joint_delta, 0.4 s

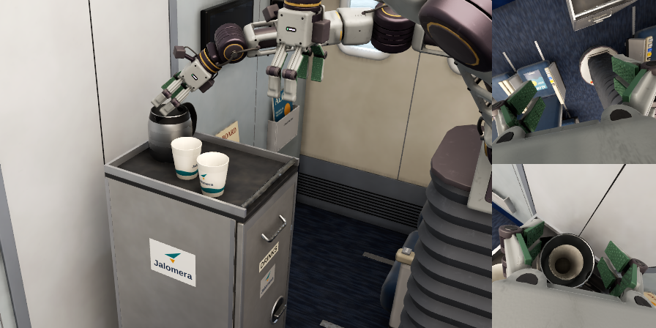R joints 95 0 -109 40 -91 38 -154, 880 63 1164, 68 28 -68, 38 -92 0, 96. L joints -12 131 34 116 133 -87 42, 435 263 1347, 0 0 -100, 0 -100 0, 112. Torso joints 469. Camera 49 1181 1710, 41 -78 -47, -88 -48 3

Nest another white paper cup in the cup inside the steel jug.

R503503498508498500506500
